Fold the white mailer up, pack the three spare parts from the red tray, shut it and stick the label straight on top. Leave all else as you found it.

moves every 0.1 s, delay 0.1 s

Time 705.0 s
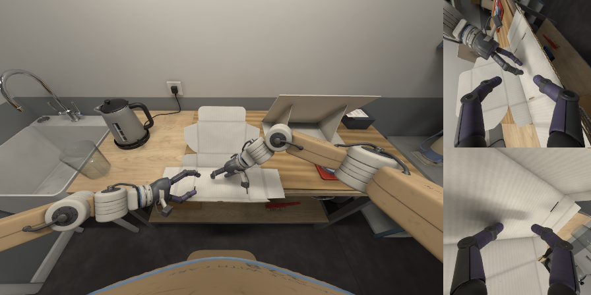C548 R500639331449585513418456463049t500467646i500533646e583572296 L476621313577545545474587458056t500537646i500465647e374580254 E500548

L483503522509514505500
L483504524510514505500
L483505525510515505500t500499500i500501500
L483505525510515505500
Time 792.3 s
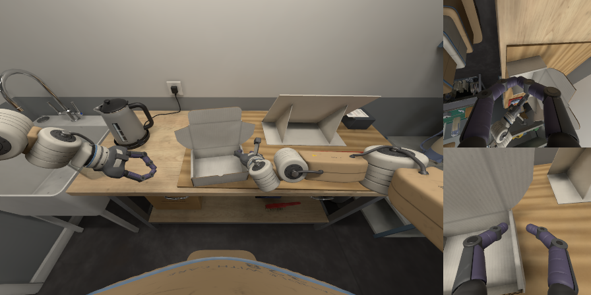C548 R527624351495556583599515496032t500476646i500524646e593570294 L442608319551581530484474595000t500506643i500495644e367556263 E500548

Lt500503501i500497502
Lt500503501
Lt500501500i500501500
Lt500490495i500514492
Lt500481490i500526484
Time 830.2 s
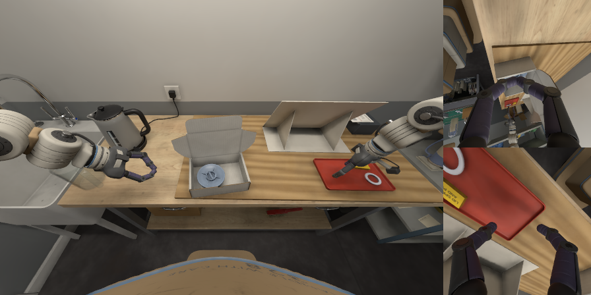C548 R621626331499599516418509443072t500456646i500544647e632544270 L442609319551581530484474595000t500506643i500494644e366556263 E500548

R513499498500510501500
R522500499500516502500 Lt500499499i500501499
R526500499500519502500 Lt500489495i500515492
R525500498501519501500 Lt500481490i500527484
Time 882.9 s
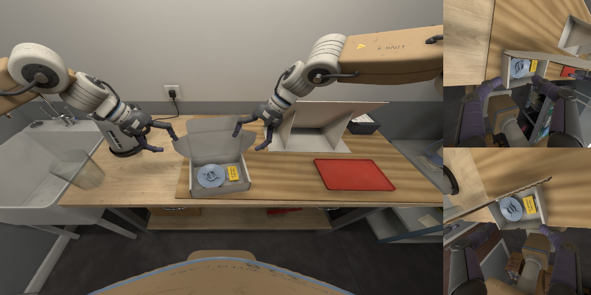C548 R524594342454588494587544480079t500452646i500548647e587515297 L454593336551585513582447521051t500534646i500466647e384538286 E500548

R508483512509484500500 L506493505506513503500e512484508
R508485511509484500500 L505493505506512503500e512484507
R507486511509483501500 L505492505506512503500
R506489510509483501500 L506493505506512504500
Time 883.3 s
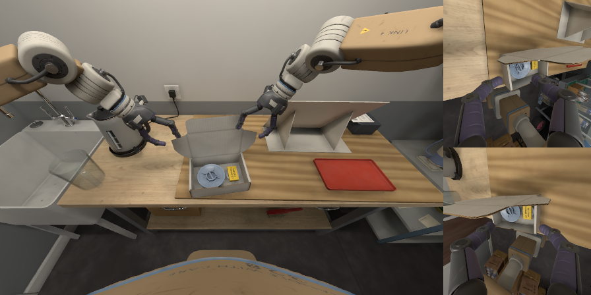C548 R527587348454589494588546508079t500452646i500548647e583511296 L456591339550586511587450501051t500534646i500466647e388532289 E500548

R506490509509484501500 L506493505506512504500
R506492508510484501500 L505493505506513503500
R505494507510484501500e492506504 L505493504506513503500
R504497506509483500500 L505493505506513503500
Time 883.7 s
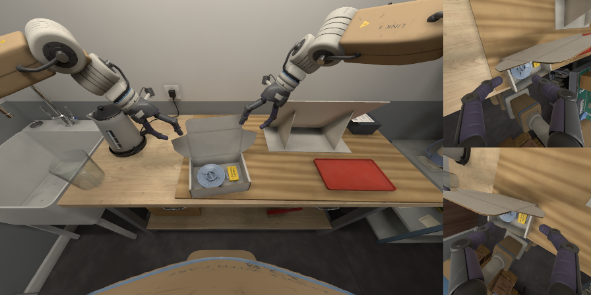C548 R529584352455589496583544536079t500452646i500548647e581510296 L458588342547588509587455480051t500534646i500466647e393528292 E500548

R504500504509484500500 L505493505506512503500e514486505
R503502502509485501500 L505493504506511503500e515485505
R502503500508486501500 L505494503505510503500
R501502499505491500500 L504496501503507502500
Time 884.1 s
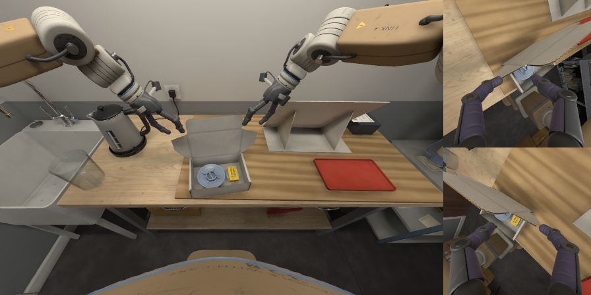C548 R530585354455589496573539556079t500452646i500548647e580511297 L460586344545589509584460464051t500534646i500466647e396524293 E500548

R501501499503496500500 L502497500502504501500
R500500498501499500500
hold
hold
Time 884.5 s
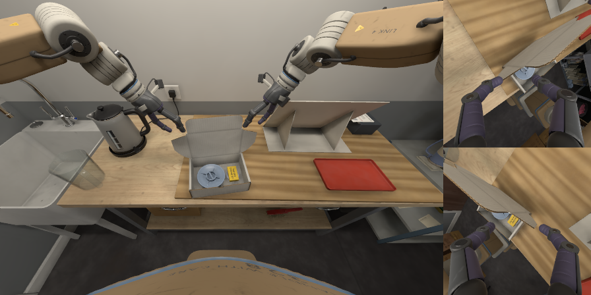C548 R530586354455589497569537562079t500452646i500548647e580511297 L460586345544589508583463458051t500534646i500466647e398523293 E500548

hold
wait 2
R503499498 L500499498
R503499497
L500499498
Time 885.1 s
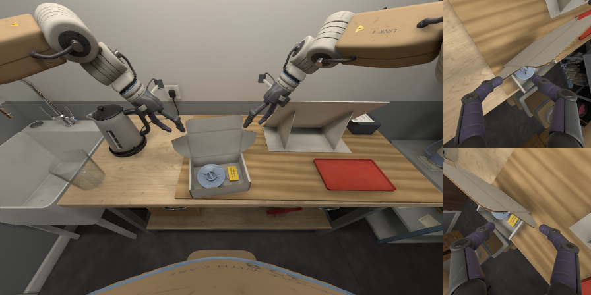C548 R530586354455589497569537562079t500452646i500548647e580511297 L460586345545589508583462459051t500534646i500466647e398523293 E500548

hold
hold
R497505499t500510500i500490500 L503505499500499500500
R494511500500500501500t500511500i500488500 L505511500
R492514501t500510500i500488500 L506514501
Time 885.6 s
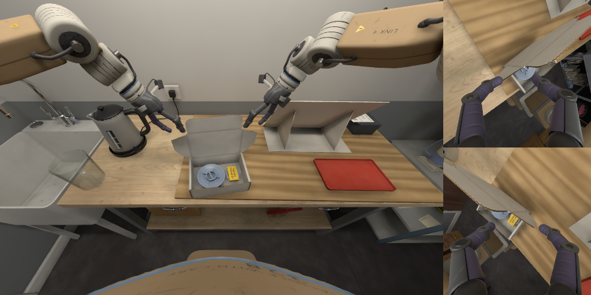C548 R530587354455589497569537562075t500455646i500546647e580512297 L460587345544589508583462459051t500534646i500466647e398523294 E500548

R493513501t500503500i500495500 L506514501500499500500
R494514499t500513497i500481496 L505514500
R496514498500500500500t500504499i500493499 L504514499
R497515497t500515497i500479495 L503515499
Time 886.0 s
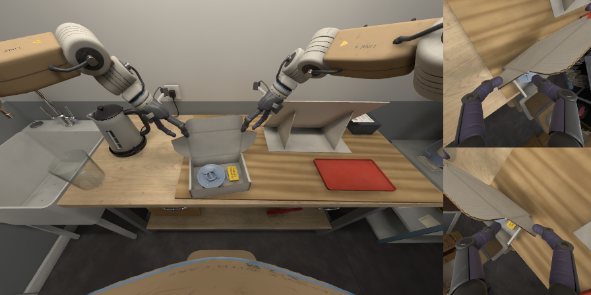C548 R526594355455589496569538562042t500469645i500528645e577517299 L463594346544589509584462460051t500534646i500466647e400528295 E500548

R498514498500501501500t500496502i500507502 L503513498501499499500
R498509497501508501500i500509502 L503508498502492499500
R499502496503515502500e520502498 L503502497503485499500
R499498495504518502500t500497500e524502497 L503498496504482499500
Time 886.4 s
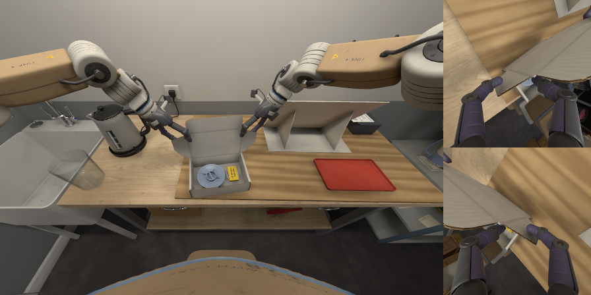C548 R525600355454589500573538557045t500468646i500530646e582519299 L464599346544589514586462466051t500534646i500466647e397532294 E500548

R499497495503518502500 L503498496504481499500
R499498495501519501500 L503499496501481499500
R499499494499519500500 L503499495499482500500
R499499493497519499500 L503498494497481500500
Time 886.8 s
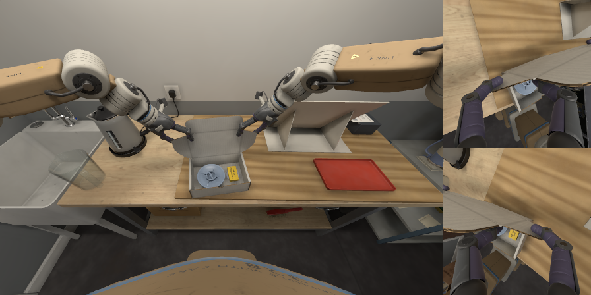C548 R524599354454587516585538536050t500467646i500533647e589519298 L465599346540587528592462490051t500534646i500466647e394533294 E500548

R500498493496518499500 L504498493496481500500
R498498492496518499500 L505498493496481500500i500501500
R497499491497519499500 L506498493497481500500
R496499491497519500500 L506499493497481500500
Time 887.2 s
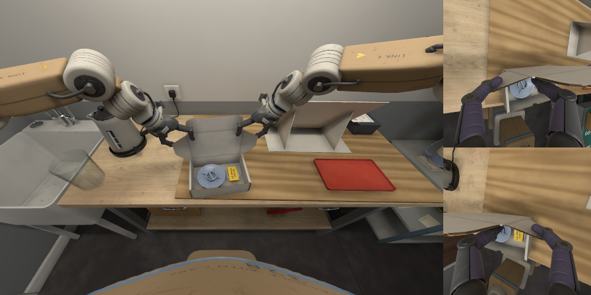C548 R524599352460589522592538513050t500467646i500534647e589518297 L466599344532589533591462514051t500533646i500466647e397533295 E500548

R495499491497520500500 L508499493497481499500i500502499
R492499492497520500500t500498501 L510499494497481499500e520489507
R490499492497519500500t500497501 L512499495497480499500e524484507
R485499491498519501500t500496501i500499499 L516498495498480499500t500502500e532484508
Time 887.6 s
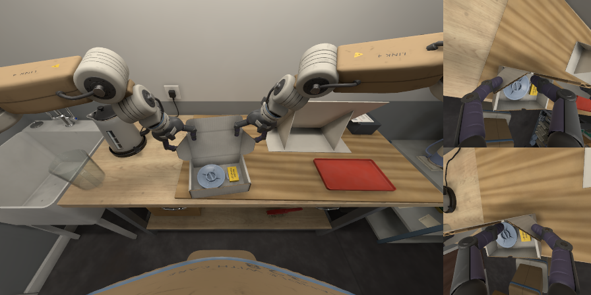C548 R522599349468590530591538482048t500469646i500533647e586517298 L469599342522590537582462543049t500532646i500466646e406528298 E500548

R483499491498518501500 L519498496498482499500i500502500e535483507
R487499493499511500500t500495501 L514499497499489500500t500503500e524488504
Le510494501
L501499498500499500500t500503501
